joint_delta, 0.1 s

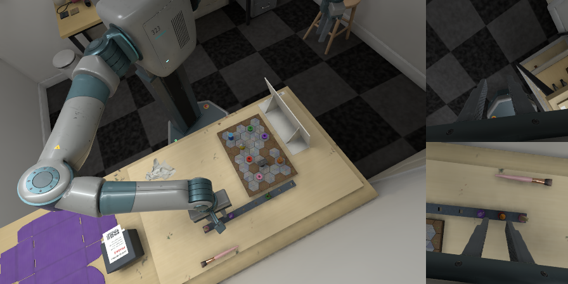R joints 103 55 -120 101 -98 66 -105, 638 -403 933, 18 -9 -98, -46 -89 0, 36. L joints 110 76 -118 102 93 -80 65, 519 537 977, 1 -1 -100, 64 -77 1, 42. Torso joints 743. Base. Camera 720 -365 1700, -34 22 -91, 77 63 -14

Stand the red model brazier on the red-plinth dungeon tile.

R474504498468491469458500 B500500500
